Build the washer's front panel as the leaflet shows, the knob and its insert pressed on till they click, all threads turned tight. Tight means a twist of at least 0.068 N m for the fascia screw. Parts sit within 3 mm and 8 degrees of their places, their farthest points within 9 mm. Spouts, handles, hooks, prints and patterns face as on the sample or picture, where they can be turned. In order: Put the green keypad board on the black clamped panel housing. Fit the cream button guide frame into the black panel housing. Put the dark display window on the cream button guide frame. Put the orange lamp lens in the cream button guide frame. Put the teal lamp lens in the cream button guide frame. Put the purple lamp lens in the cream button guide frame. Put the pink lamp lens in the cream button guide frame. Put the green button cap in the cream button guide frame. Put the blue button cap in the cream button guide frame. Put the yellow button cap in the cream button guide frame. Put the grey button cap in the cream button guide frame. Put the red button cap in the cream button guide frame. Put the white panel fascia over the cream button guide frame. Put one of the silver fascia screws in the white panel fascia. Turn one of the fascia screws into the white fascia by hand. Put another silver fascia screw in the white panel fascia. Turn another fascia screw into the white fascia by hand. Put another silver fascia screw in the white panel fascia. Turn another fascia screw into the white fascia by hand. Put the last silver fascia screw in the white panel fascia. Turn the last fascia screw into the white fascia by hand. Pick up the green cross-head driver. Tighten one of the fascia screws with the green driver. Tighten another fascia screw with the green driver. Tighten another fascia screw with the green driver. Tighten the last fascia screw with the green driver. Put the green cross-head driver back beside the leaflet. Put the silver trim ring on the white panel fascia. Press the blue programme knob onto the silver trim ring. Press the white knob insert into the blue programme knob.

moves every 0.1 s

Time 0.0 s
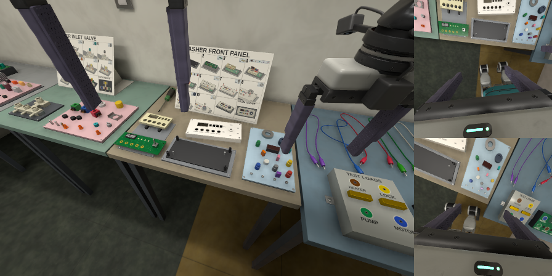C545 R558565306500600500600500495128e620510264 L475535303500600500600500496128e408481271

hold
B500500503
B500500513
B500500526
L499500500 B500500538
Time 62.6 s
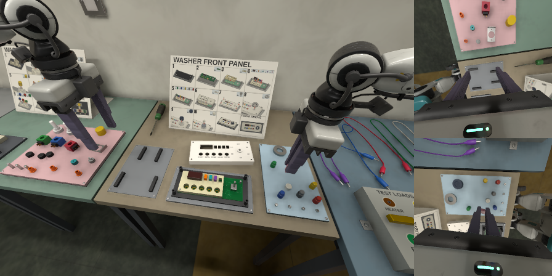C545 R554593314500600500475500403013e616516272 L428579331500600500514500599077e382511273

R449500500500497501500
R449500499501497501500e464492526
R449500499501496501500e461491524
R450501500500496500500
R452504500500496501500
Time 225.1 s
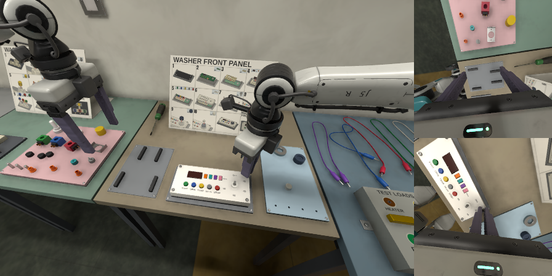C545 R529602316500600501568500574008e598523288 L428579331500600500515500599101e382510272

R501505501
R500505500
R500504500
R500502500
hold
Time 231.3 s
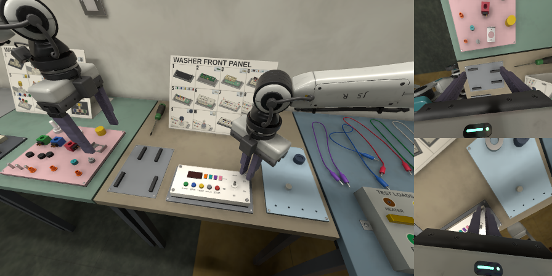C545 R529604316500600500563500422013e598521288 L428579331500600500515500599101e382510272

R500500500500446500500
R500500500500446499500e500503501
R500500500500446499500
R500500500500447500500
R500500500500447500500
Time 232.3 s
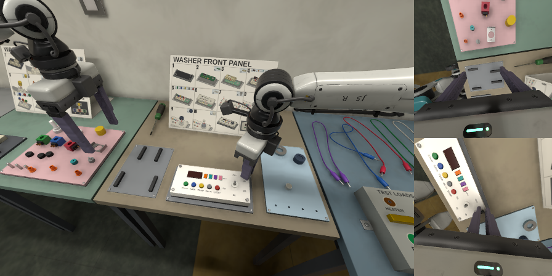C545 R530604316500600500562500579013e599524288 L428579331500600500515500599101e382510272

R500500500500500499487
R500500500
R500500500500500500500
hold
R500500500
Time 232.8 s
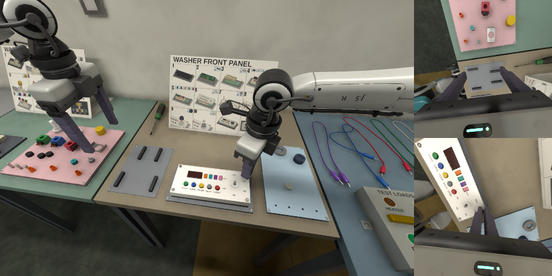C545 R530604316500600500561500579008e598524289 L428579331500600500515500599101e382510272

hold
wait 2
R500500501500523500500
R500500501500545500500
R500500501500553500500e498494500
R500500501500554500500
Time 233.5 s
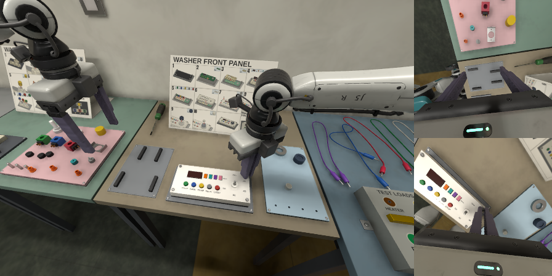C545 R529604316500600500593500537007e598523289 L428579331500600500515500599101e382510272

R501500501500554500500
R501500501501554500500
R501500501501554500500e498493499
R501500501500554500500
R501500501500555500500
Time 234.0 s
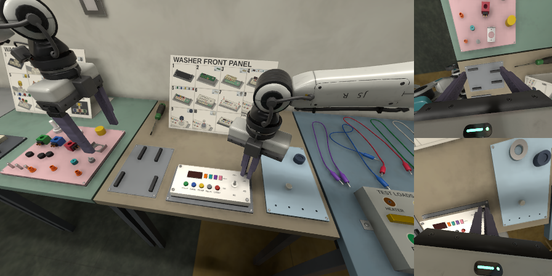C545 R529604316500600500586500450007e598521288 L428579331500600500515500599101e382510272

R501500501500555499500
R501500501500554499500e497492500
R501500500500554500500
R501500500500554500500
R501500500500554500500e497492499
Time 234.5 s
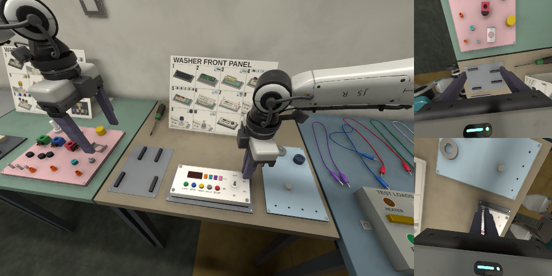C545 R529604316500600500492500400007e597518288 L428579331500600500515500599101e382510272

R501500500500554499500
R501500500500554499500
R501500500500554499500
R501501500500554500500
R501501500500554500500e496490498
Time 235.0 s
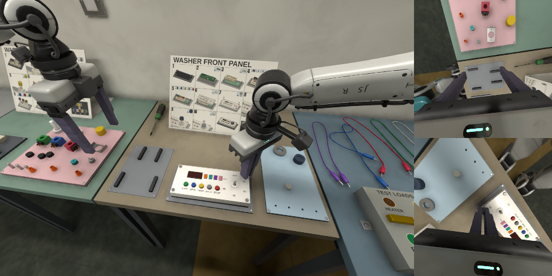C545 R529604316500600500411500454007e595515288 L428579331500600500515500599101e382510272

R501501500500554499500
R501501500500554499500
R501501500500554500500
R501501500500554500500
R501501500500554500500e494489498
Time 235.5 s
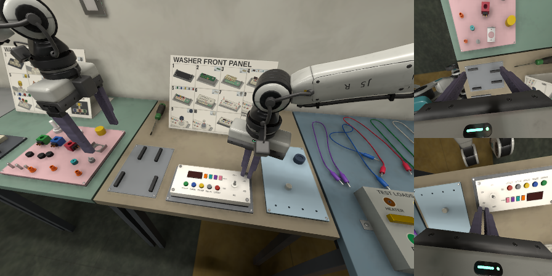C545 R530604316500600500414500551007e593510287 L428579331500600500515500599101e382510272

R500501500500554500500
R500501500500554500500
R500501500500554500500
R500501500500550500510
R500501500500531500506
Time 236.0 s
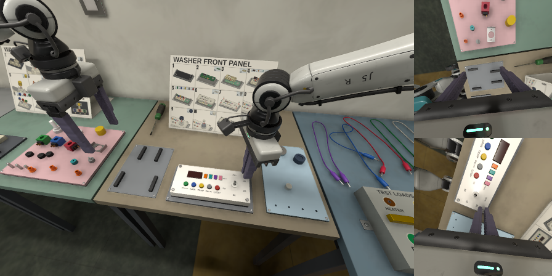C545 R530604316500600500495500600007e590504286 L428579331500600500515500599101e382510272

R500501500500511500500
hold
hold
hold
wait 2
R500501501500477500500
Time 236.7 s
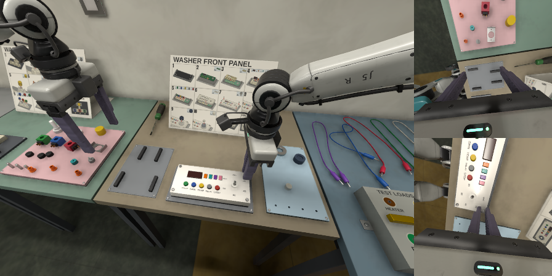C545 R530604316500600500506500600013e590503286 L428579331500600500515500599101e382510272

R500501501500455500500
R500501500500446500500
R499501499500445500500e504508502
R500501499500446500500
R500501500500446500500
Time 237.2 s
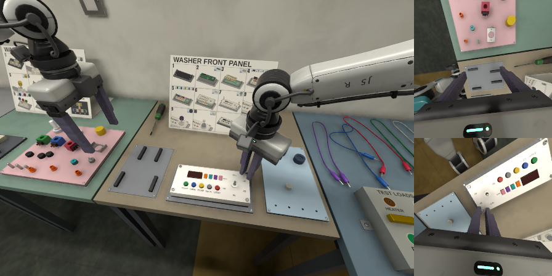C545 R530604316500600500423500564013e593508287 L428579331500600500515500599101e382510272

R501501500500446500500
R500501500500446500500
R500500500500446500500e502507502
R500500500500446500500
R500500501500446500500
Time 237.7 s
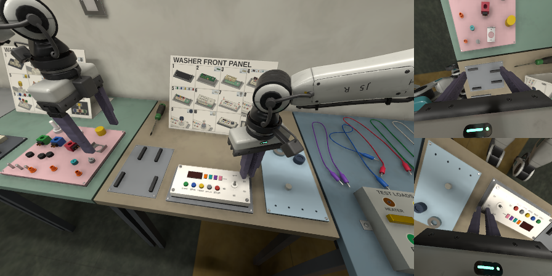C545 R530604316500600500405500468013e595514287 L428579331500600500515500599101e382510272

R500501500500446500500
R500500500500446500500e503505500
R500500499500446500500
R500500500500447500500
R500500500500447500500
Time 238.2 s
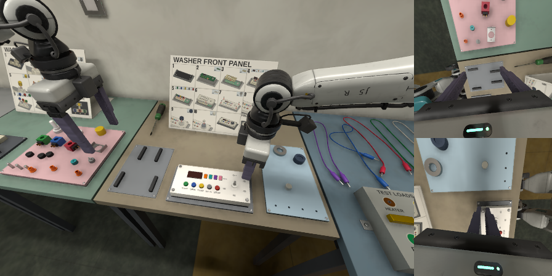C545 R530604316500600500467500405013e597517288 L428579331500600500515500599101e382510272

R500500500500446500500e500504501
R500500500500446500500
R500500500500446500500
R500500500500446499500
R500500500500446499500
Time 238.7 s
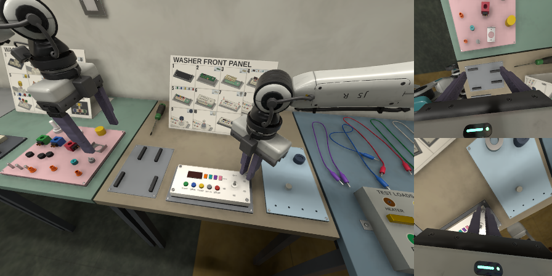C545 R530604316500600500570500429013e597521288 L428579331500600500515500599101e382510272

R500500501500446500500e499503501
R500500500499447500500
R500500500500447500500
R500500500500446500500
R500500500500446500500e499503501
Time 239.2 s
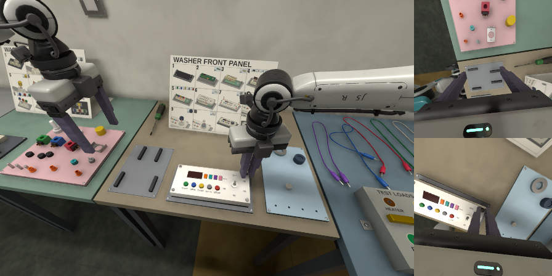C545 R530604316500600500599500512013e598523289 L428579331500600500515500599101e382510272

R500500500500446500500
R500500500500450500500
R500500500500469500500
R500500500500489500500
hold
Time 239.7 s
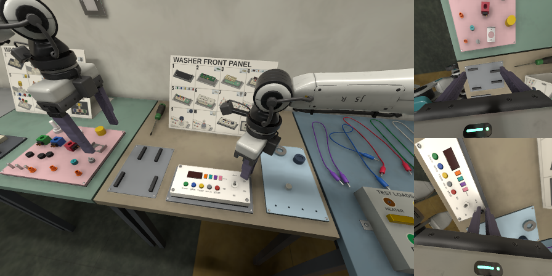C545 R530604316500600500561500579013e599525289 L428579331500600500515500599101e382510272

R500500500500500500487
hold
hold
hold
hold
hold
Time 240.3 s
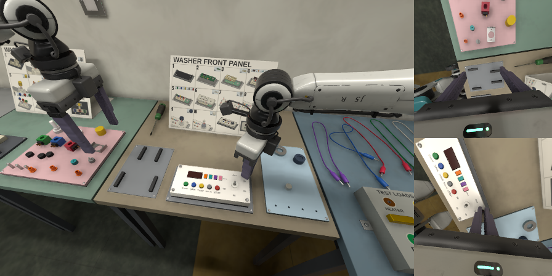C545 R529604316500600500561500579008e599525289 L428579331500600500515500599101e382510272

R500500500500523500500
R500500500500545499500e498494500
R500500500500553499500
R501500501500554500500
R501500501501554500500e500494499
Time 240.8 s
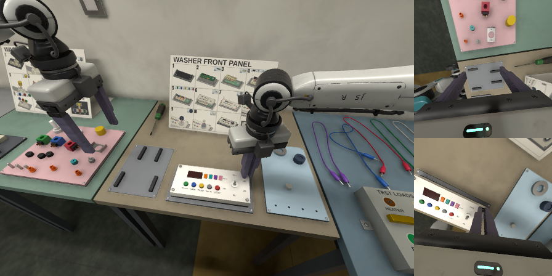C545 R529604316500600500600500507008e598523289 L428579331500600500515500599101e382510272

R501500501501554500500
R501500501500554500500
R501500501500554500500e499494499
R501500501500553500500
R501500500500553499500
